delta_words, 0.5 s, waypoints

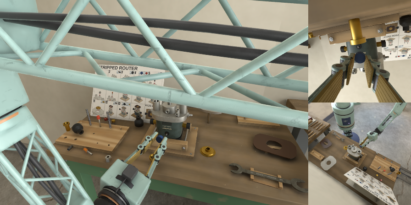R -10 422 515, 48 -6 87, -84 -31 44, 27. Base. Camera 1276, -3 45 89, 100 6 0

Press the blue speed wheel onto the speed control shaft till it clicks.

R right 23 down 19 away 24 tipaway 4 ccw 8 tipright 5 close 10 B500500500
